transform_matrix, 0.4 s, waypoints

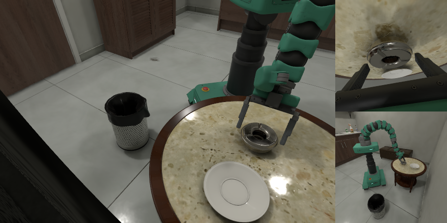R 264 574 545, 40 43 -81, -74 67 0, 109. Camera 576 913 976, -10 -74 -67, -99 16 -3
matrix: -0.545 -0.739 0.396 0.264 -0.599 0.674 0.433 0.574 -0.586 -0.001 -0.810 0.545; gripper: 0.109

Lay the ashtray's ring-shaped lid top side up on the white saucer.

matrix: -0.545 -0.740 0.396 0.264 -0.598 0.673 0.434 0.574 -0.588 0.000 -0.809 0.546; gripper: 0.102
